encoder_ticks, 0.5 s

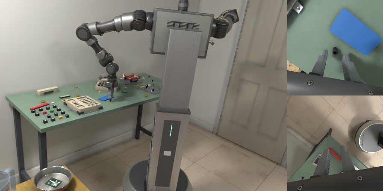R joints 107 33 -124 87 -66 15 44, 579 -320 315, 0 0 -100, -99 -15 0, 23. L joints 41 73 -119 122 -18 -44 6, 147 417 44, 0 0 -100, 96 -27 0, 33. Torso joints 917. Base. Camera -1525 296 692, 94 -7 -35, -3 -99 10
3261,2426,639,3039,1297,2221,2553,23,2516,2878,688,3437,1844,1549,2113,33,917,0,0,2048

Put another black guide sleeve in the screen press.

3261,2426,639,3038,1297,2221,2552,23,2487,2843,690,3384,1880,1566,2099,33,918,0,0,2048
